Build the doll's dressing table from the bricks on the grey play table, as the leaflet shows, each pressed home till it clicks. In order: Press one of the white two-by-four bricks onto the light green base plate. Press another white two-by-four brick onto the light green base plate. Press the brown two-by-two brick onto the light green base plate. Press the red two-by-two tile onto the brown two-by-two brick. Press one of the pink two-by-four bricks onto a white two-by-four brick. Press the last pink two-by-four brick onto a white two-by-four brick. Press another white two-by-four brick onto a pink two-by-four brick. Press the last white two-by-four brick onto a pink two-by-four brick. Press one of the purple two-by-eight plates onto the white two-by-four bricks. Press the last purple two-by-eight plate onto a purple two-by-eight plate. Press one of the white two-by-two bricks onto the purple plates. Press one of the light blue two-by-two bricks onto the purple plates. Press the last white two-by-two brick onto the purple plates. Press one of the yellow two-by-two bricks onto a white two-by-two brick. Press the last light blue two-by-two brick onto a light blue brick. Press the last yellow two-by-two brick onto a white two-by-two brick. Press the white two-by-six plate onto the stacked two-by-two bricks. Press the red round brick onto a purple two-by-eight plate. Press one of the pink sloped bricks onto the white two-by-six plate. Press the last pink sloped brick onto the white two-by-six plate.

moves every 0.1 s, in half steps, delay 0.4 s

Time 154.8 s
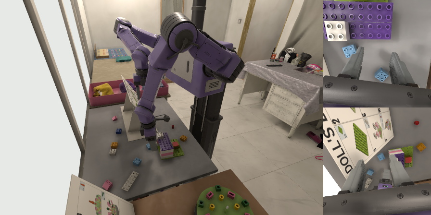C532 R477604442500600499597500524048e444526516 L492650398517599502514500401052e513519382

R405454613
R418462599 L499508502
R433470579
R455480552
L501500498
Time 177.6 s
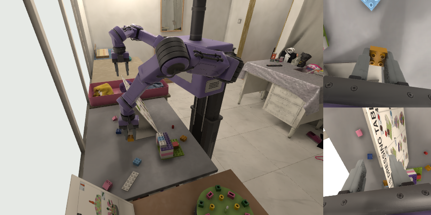C532 R444588480500600500597500524048e456537563 L465648408499600499401499489030e512532374

L597498482e536470493
L558514490
L527516494
L509510497
hold
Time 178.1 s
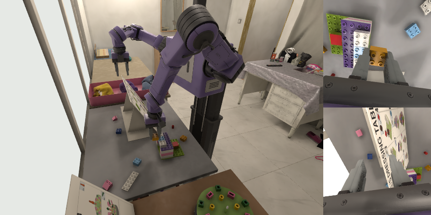C532 R444588480500600500597500524048e456537563 L496640401499600500402499478030e527513369

hold
hold
L500506500500498500500
L500512500
L500514500498498499500
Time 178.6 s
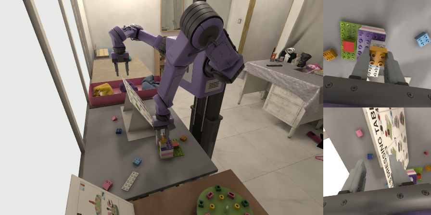C532 R444588480500600500597500524048e456537563 L504642400500600500403500477030e528513369

L500514500
L500512500
L500512500
L500512500
L500514500
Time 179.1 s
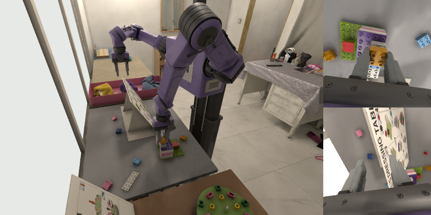C532 R444588480500600500597500524048e456537563 L504644400500600500403500476030e527514370

L500516500
L500518500
hold
hold
L500508500
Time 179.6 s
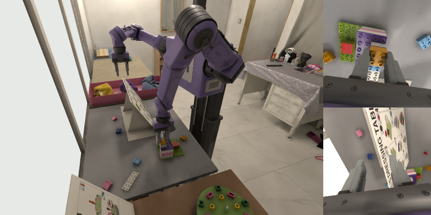C532 R444588480500600500597500524048e456537563 L504645400500600499403500476030e525515371

L500504500
L500502500
hold
hold
hold
L500500500
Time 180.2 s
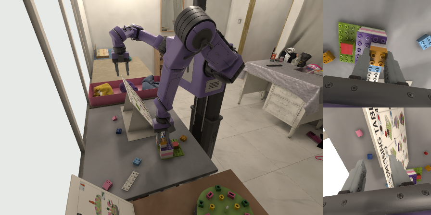C532 R444588480500600500597500524048e456537563 L504646400500600499403500476030e524515371

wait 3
L500500500500500500510
L500500500500500500509
L500498500
L500484500
L498464499
L494444498500502500500
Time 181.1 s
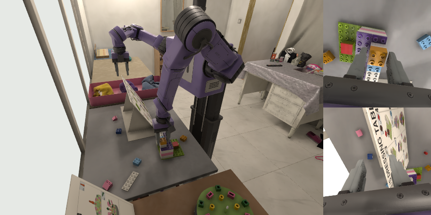C532 R444588480500600500597500524048e456537563 L504646400500600499403500476040e524515371

L491436497500506500512
L479442493500510500500
L467458487500516500500
L443480474500528500500
L419500464500538500500e500546456
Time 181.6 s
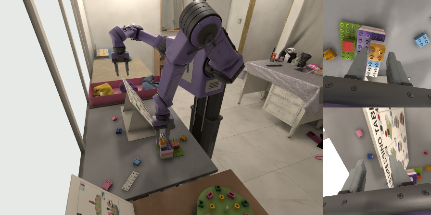C532 R444588480500600500597500524048e456537563 L503640399500600499403500476039e527512370

L404516459501548498500
L401526456501552498500
L407536458500552500500
L415544463502550501500
L430554470501544503500
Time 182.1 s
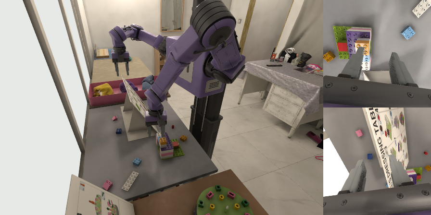C532 R444588480500600500597500524048e456537563 L494634395500600499400500493051e534511365

L441562476501540503500
L458570481499536502500
L468576487499534502500e469570498
L481576494500526500500e473566499
L491572497e476558502
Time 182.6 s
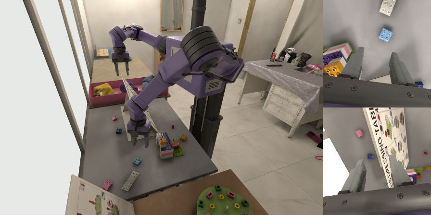C532 R444588480500600500597500524048e456537563 L476642388501600500403500526051e528526359

L496552499499508502500e484538503
L500532500
hold
hold
L500500500500500500500
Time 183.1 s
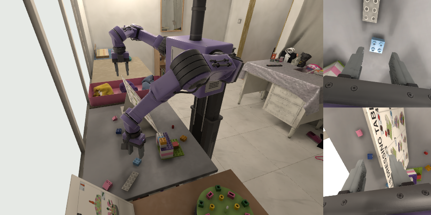C532 R444588480500600500597500524048e456537563 L471657386501600500410501543051e522539359

hold
hold
hold
L503508499
L503520499
L503534499
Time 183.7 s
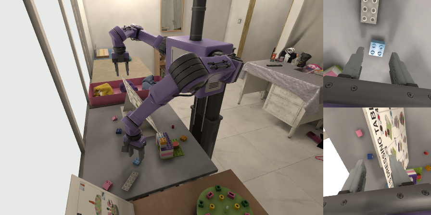C532 R444588480500600500597500524048e456537563 L471659386500600500410500544051e521542359

L501544498500502500500
L501544498
L501538498
L502524501
hold
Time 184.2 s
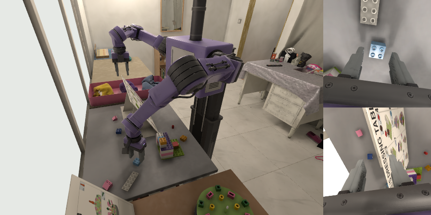C532 R444588480500600500597500524048e456537563 L471663386500600500410500544051e520543359

hold
hold
L500500500
hold
L500500500500500500460
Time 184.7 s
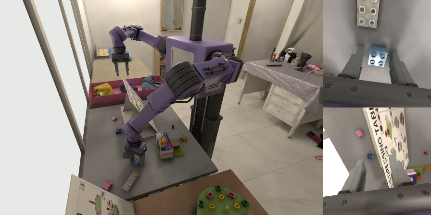C532 R444588480500600500597500524048e456537563 L471668385500600500411500545051e518548360

L500500500500500500460
L500500500500500500460
hold
L500490500
L500470500
L502440501500494500500
L502412501500484500500e527438488
L506398502500474500500
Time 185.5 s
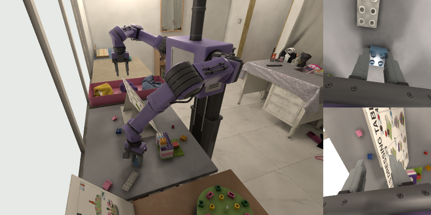C532 R444588480500600500597500524048e456537563 L471668385500600500411500545030e518548360

L511398506500468500500
L517406512501466498500
L525414519501466498500
L534426524501466498500
L544438532500468500500e531438508
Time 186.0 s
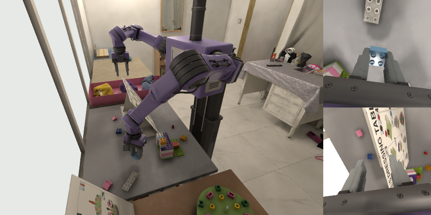C532 R444588480500600500597500524048e456537563 L472655386500600500407500537030e521540359

L553450537500466500500
L561462544500466500500
L573474552501462498500
L587486561501458498500
L595494568501458498500e497442554
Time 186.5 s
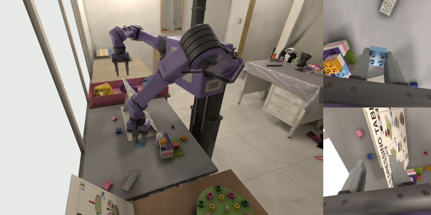C532 R444588480500600500597500524048e456537563 L478639390500600500401500515030e527525360

L596500566501460498500e492448561
L580508557501468498500e483464556
L555520538500478500500
L529524520
L512520508
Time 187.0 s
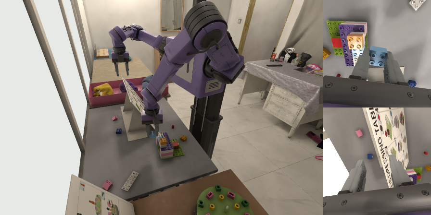C532 R444588480500600500597500524048e456537563 L493635401500600500401500488030e530513367

hold
hold
hold
hold
L499504502501500498500
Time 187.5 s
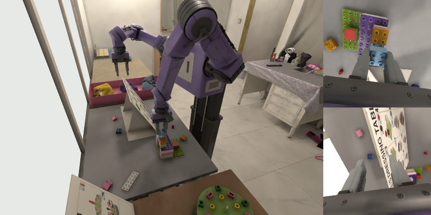C532 R444588480500600500597500524048e456537563 L502638407500600500403500476030e526509376

L499512502
L499524502
L499532502
L500532500
L501524498
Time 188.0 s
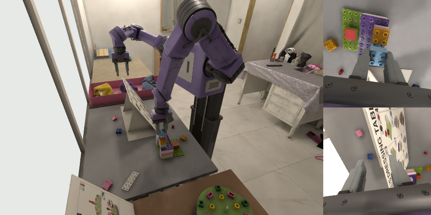C532 R444588480500600500597500524048e456537563 L502639407500600500403500476030e525509377

L501518496
L501514498
L501514498
L500514500
L500516500
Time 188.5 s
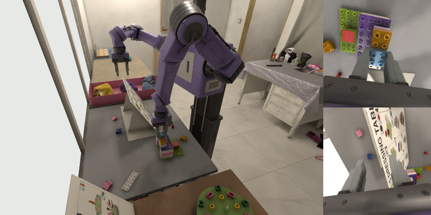C532 R444588480500600500597500524048e456537563 L502644408501600500403501476030e521512379

L500518500
L500516500
Le492512499
L500508500
L500504500
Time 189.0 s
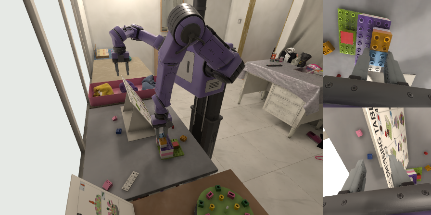C532 R444588480500600500597500524048e456537563 L502646407500600500403500476030e519513380

L500502500
hold
hold
hold
L500500500
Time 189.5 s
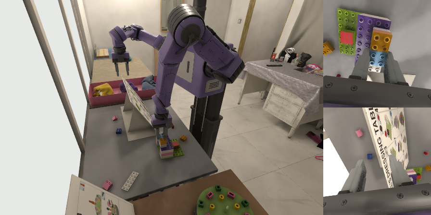C532 R444588480500600500597500524048e456537563 L502646407500600500403500476030e519514380

hold
hold
hold
L500500500500500500510
L500500500500500500509
hold
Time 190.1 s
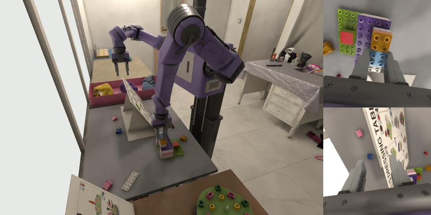C532 R444588480500600500597500524048e456537563 L502646407500600500403500476030e519514380

hold
L500498500
L500484500
L500466500
L499454508
L499452516
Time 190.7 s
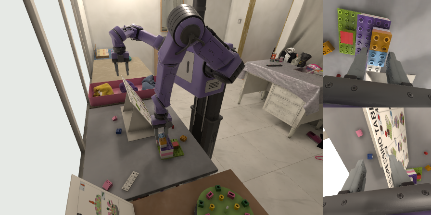C532 R444588480500600500597500524048e456537563 L502646407501600500403501476039e519514379

L500460536
L502468558500500500508
L508478570
L517484573e487484552
L519490555e488490540
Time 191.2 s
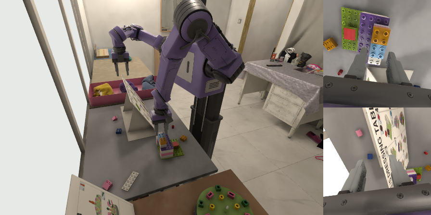C532 R444588480500600500597500524048e456537563 L502639409500600500403500476039e523510378

Le495494521
hold
hold
hold
L499500502
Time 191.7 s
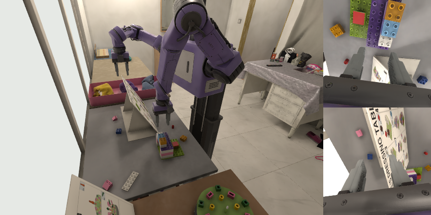C532 R444588480500600500597500524048e456537563 L504635421500600499403500476047e522506386

B497500502
B487500510
B473500521
B466499527
B471499523
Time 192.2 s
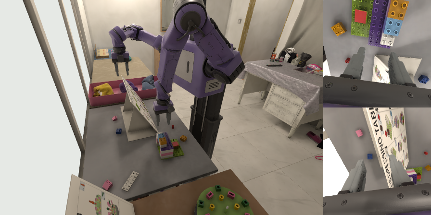C532 R444588480500600500597500524048e456537563 L504635422500600500403500476047e522506387

L506498500 B486500511
hold
hold
hold
hold
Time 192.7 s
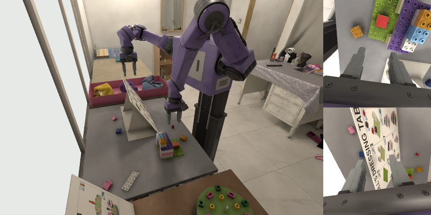C532 R456587479499600500595501531048e461537562 L520635425500600500405500469047e538506391

L511496505
hold
hold
hold
hold
